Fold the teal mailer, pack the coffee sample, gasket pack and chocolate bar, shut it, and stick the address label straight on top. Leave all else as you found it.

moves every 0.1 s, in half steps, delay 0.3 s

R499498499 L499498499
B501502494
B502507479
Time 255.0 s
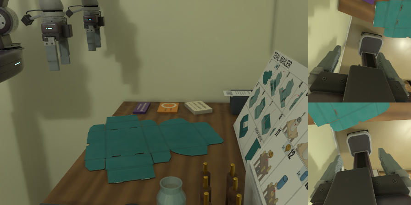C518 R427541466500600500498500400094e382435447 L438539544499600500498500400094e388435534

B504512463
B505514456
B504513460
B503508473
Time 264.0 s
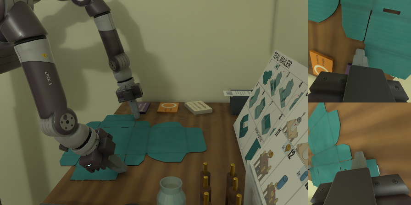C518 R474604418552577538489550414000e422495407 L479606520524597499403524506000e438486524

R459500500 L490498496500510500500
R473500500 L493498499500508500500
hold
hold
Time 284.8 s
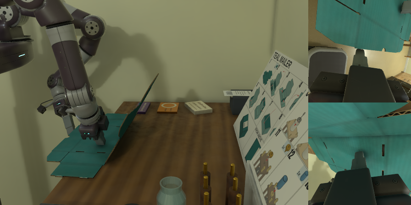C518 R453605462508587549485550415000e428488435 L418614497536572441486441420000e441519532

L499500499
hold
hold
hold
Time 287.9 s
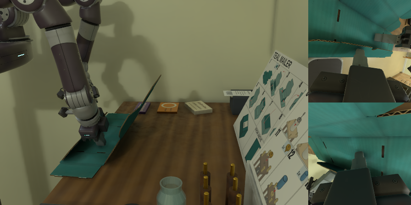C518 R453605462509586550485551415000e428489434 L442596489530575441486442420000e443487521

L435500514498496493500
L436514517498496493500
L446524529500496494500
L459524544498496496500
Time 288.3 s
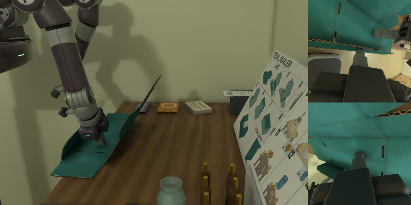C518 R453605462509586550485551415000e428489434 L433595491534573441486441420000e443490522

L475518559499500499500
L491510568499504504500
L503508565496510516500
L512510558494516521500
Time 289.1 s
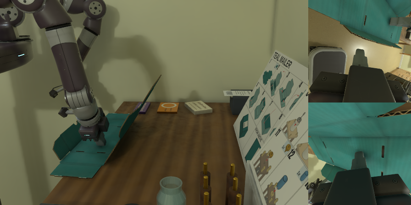C518 R453605462509586550485551415000e428489434 L426601512522571433486435426000e438497562

hold
hold
hold
hold
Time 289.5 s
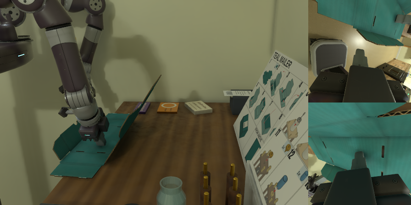C518 R453605462509586550485551415000e428489434 L427602517513572432487433427000e438494565

L501500496
hold
hold
hold
R496520502 L522496496500502500500
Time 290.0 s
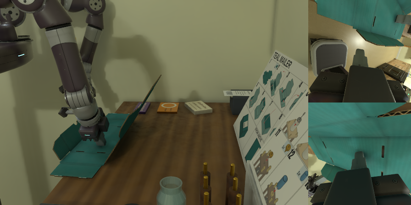C518 R453605462509586550485551415000e428489434 L427602516513572432487433427000e438494564

R496524502 L545494495500504500500
L555492494500504500500
L556490492
L553484484
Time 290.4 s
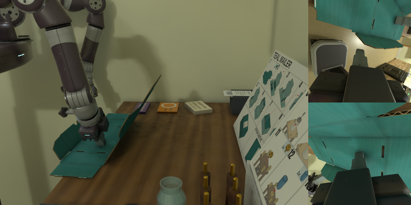C518 R453605462509586550485551415000e428490434 L432602516512572432486433427000e439492561

L547478475
L541478464
L531482455
L518486446
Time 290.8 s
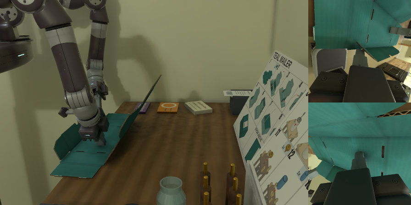C518 R453605462509586550485551415000e428490434 L443599513511572432486433427000e441488554

L506492443
L491500445
L481504450
L486502468
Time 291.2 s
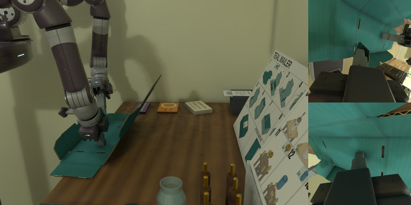C518 R453605462509586550485551415000e428490434 L447596502511573432486434427000e443485542

L497500494
L511498535
L524498568
L540504578
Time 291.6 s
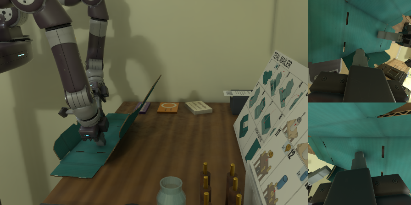C518 R453605462509586550485551415000e428490434 L444596496511573432486434427000e444486536

L554510569
L570510554
L581508542
L588506529
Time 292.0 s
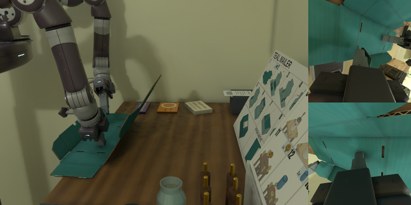C518 R453605462509586550485551415000e428490434 L452597510511572431486433427000e442486550

L591506519
L592504512
L587502509
L554502506501498499500
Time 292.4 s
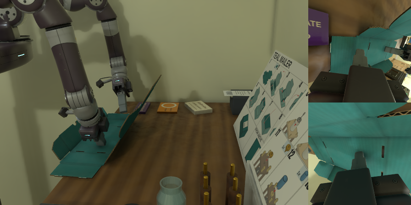C518 R453605462509586550485551415000e428490434 L468599517510572431486433427000e443490552

hold
hold
hold
L536506470
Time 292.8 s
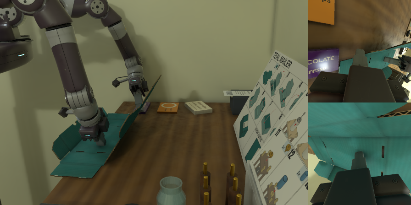C518 R453605462509586550485551415000e428490434 L482600519511572432486433427000e444497551

L560512444
L531510436
L485506445
L455500475
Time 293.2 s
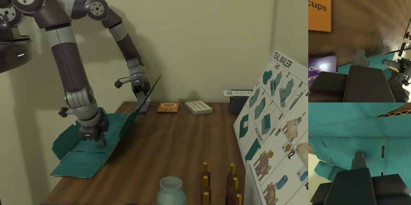C518 R453605462509586550485551415000e428490434 L489601513511572432486433427000e445502546

L442496501
L436490504
L440482494
L447478478
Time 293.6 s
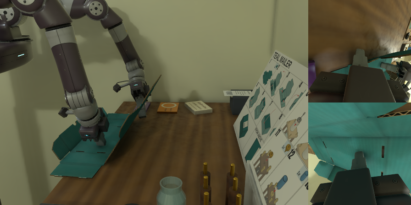C518 R453605462509586550485551415000e428490434 L481601508512572432486433427000e445497543

L453476465
L464482450
L476492440
L490502437
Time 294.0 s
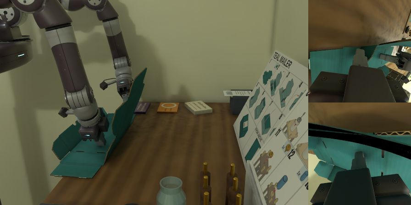C518 R453605462509586550485551415000e428490434 L470596504512572432486434427000e444488542

L503508440
L506508462
L503502494
L503496544
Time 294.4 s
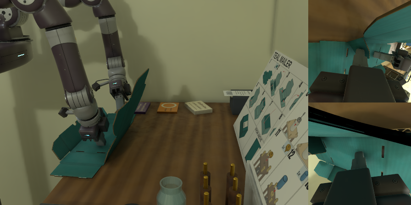C518 R453605462509586550485551415000e428490434 L467596492511573432486434426000e445487531

L503494585501500499500
L490500602507496493500
L474506602514494488500
L460506588522492485500
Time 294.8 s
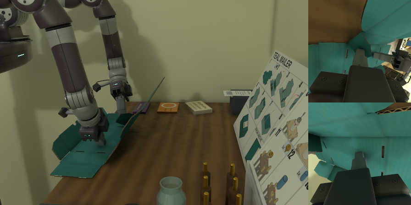C518 R453605462509586550485551415000e428490434 L467596499512573432486434426000e444487538

L453504571531492485500
L451502556535494486500
L454498541536498487500
L457496534538498489500
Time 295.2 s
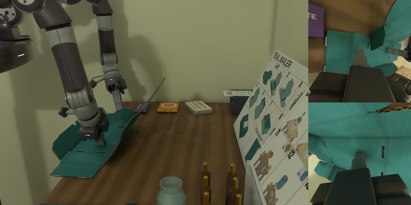C518 R453605462509586550485551415000e428490434 L460597518524579444483447417000e441481550

L462496530538498489500
L463498528538498489500
L463498528536498487500
L464502530535498486500
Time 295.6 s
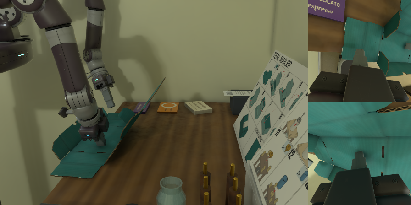C518 R453605462509586550485551415000e428490434 L451596527534588467480473406000e438476547

L467514530535498483500
L475542521529498478500
L482560513520498475500e525620485
L489542506511500483500e521590495
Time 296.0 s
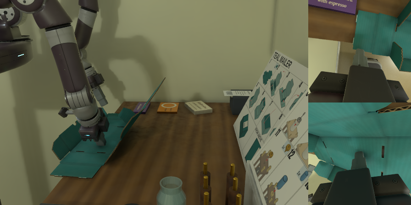C518 R453605462509586550485551415000e428490434 L443597534544589490480499402000e437479542

L496516502
hold
hold
L513520498498500490500
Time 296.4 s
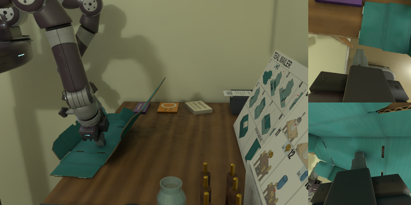C518 R453605462509586550485551415000e428490434 L441605536555583498481511402000e441496540

L527536495496502480500
L535536494498502479500
L535522494496502483500
L524486498495500490500
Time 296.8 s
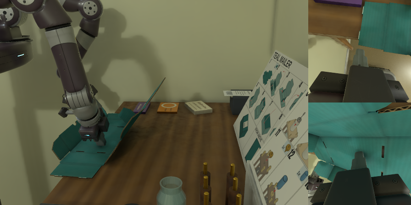C518 R453605462509586550485551415000e428490434 L443609535561579497481511402000e441502541

L511450502494500497500
L504434498493500502500
L502432491493500502500
R494524500 L501434482494500500500
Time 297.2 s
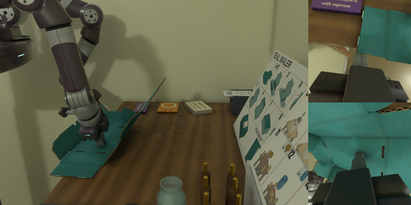C518 R454605462509586550485551415000e428490434 L448606535567574494481509402000e440502543

L502436472493500499500
L504440463493500499500
L507444457494500500500
L511450450
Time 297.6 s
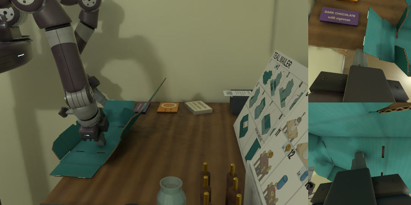C518 R454605462510586550485551415000e428490434 L447592531566575490481504402000e439487540

L512456443497500500500
L512462437
L513468433
L506478432
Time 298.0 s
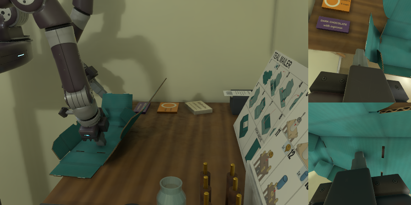C518 R454605462510586550485551415000e428490434 L448581522565575488481501402000e437475526

L499484431
L494492429
L490500428
L489510430497502500500
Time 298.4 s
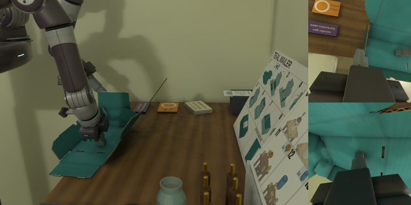C518 R454605462510586550485551415000e428490434 L449576508566574488481501402000e430467507

L492514441
L500502492
L509488544500500500500
L516490572
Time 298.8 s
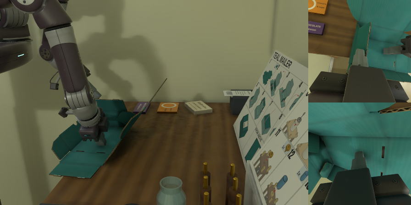C518 R454605462510586550485551415000e428490434 L446578494566574488481501402000e422468491

L516500577e550504590
L514510576e549516594
L514518573e539524596
L514526567e531532594
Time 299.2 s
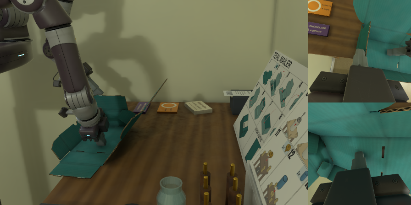C518 R454605462510586550485551415000e428490434 L449576506566574487481500402000e429467505

L512532560e527536585
L511536556503500500500
L509536549
L505524530
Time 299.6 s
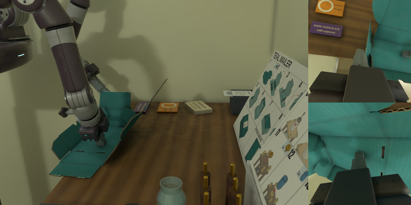C518 R454605462509586550485551415000e428490434 L452581520566574487481500402000e437474526

hold
hold
hold
hold
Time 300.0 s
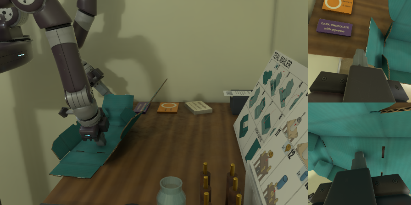C518 R454605462509586550485551415000e428490434 L453587527566574488481501402000e439479536

R493502493 L482466505504500501500
R491484486497500500500 L473438508509500505500
R493476472500502497500 L510450501518504513500
R497474459504504493500 L550474487524508525500
